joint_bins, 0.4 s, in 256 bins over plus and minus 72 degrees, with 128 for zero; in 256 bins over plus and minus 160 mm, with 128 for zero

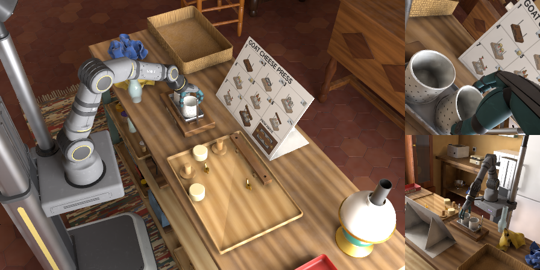R joints -14 21 10 104 -28 26 36, 508 179 895, -6 -2 -100, 99 15 -6, 59, tips 12 3 105, 18 74 106, 3 75 105. Torso joints 480. Camera 149 -1021 2084, 22 63 -74, 95 -32 1

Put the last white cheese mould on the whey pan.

127 128 127 130 126 125 131 140 128 129 128 127 128 128 128 128 128 128
